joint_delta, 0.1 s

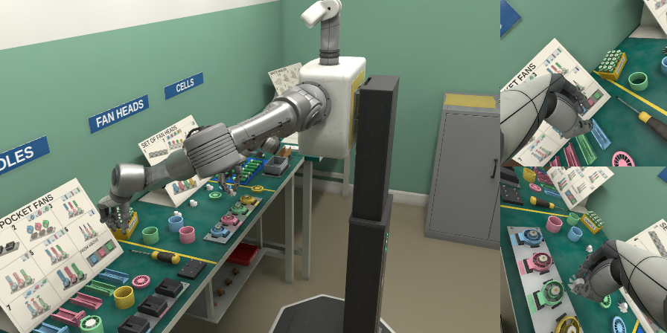R joints 48 35 -90 130 9 -77 75, 423 21 101, 0 1 -100, 81 59 1, 10, tips 16 36 134, 25 62 135, 7 63 135, -11 46 60. L joints 30 91 -58 111 62 -27 30, 571 502 169, 0 0 -100, -97 26 0, 22, tips 15 -32 134, 26 -69 135, 7 -70 135, -11 -44 71. Torso joints 820. Base. Camera -268 1404 863, 37 -84 -40, -92 -39 -4

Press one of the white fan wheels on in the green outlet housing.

R481473477509470470506490t501508498i499497499m500496498r500500500 L500499500500500499500501t500500500i500500500m500501500r500500500 B500500500
